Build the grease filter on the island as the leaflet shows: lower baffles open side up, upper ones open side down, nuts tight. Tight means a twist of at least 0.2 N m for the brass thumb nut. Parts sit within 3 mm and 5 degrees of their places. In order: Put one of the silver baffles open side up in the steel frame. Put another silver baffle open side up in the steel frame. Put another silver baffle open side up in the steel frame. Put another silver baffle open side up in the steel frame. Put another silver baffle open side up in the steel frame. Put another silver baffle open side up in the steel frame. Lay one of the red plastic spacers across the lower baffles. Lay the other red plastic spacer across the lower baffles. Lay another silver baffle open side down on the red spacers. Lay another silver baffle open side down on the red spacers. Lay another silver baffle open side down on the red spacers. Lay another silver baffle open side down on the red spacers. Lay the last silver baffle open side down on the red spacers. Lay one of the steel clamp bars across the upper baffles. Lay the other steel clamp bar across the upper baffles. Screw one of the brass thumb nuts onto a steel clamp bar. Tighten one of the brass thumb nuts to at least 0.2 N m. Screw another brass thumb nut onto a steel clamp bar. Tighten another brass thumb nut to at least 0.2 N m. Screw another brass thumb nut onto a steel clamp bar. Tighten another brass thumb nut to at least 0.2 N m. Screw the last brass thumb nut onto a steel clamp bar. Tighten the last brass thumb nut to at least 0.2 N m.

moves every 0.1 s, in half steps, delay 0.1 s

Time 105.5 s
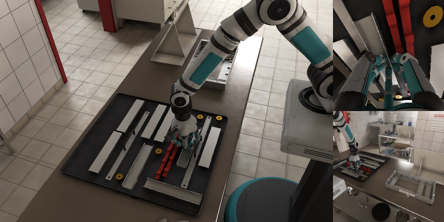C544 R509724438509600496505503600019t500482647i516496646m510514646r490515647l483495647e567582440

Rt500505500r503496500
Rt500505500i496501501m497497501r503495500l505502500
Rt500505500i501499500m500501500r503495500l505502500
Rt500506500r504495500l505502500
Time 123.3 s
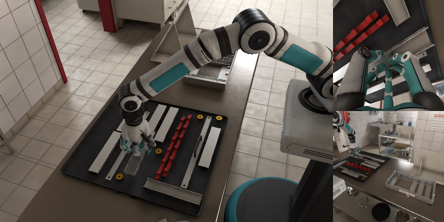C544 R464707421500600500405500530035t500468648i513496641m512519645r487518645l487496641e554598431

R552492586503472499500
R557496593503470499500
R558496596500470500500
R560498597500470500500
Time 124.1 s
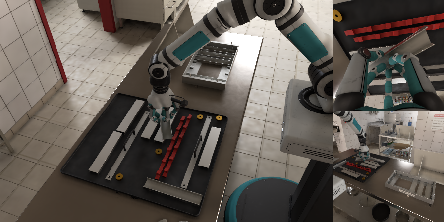C544 R489706463499600502401500483035t500468648i513496641m513518645r487518645l487496641e569581450

R561498595503470499500
R558498596502470501500
R558498596502470501500
R558498596502468501500
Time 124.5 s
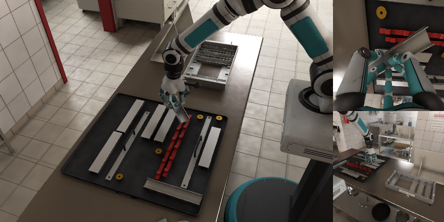C544 R499706481499600502407500464035t500468648i513496641m513518645r487518645l487496641e574578456

R561498595503468499500
R560496597503470499500
R558496596503470499500
R559498594502468501500
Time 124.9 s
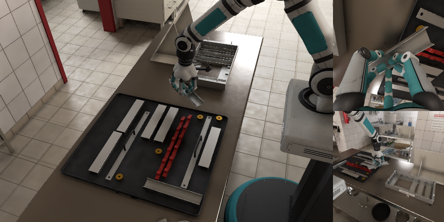C544 R513706505498600503419500441035t500468648i513496641m513518645r487518645l487496641e582576466

R561498595502468501500
R560498597502470501500
R558498596502470501500
R558498596503470499500
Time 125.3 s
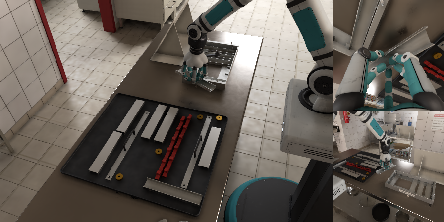C544 R525706526496600503435499424035t500468648i513496641m513518645r487518645l487496641e587576474

R559498594503468499500
R557498593502468501500
R557500590502470501500
R550502578502476501500
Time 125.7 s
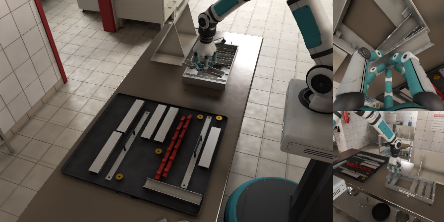C544 R537706546495600502455500411035t500468648i513496641m513518645r487518645l487496641e591579484

R540506562502480501500
R526516541502486501500
R517524524501492498500
R508522511501496498500
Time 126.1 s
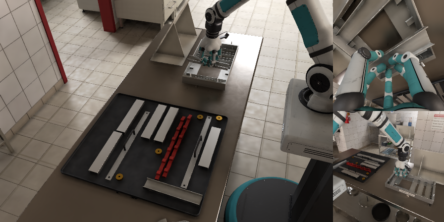C544 R543709556494600502464500407035t500468648i513496641m513518645r487518645l487496641e593582489

R504514502
R501504498502500501500
hold
hold
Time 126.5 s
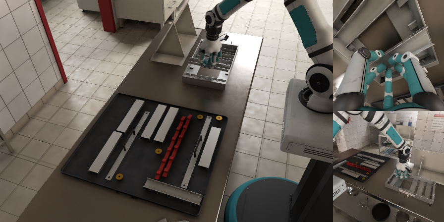C544 R544712557494600502465500406035t500468648i513496641m513518645r487518645l487496641e592584491

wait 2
R502498496
R500498496
R500498496
hold
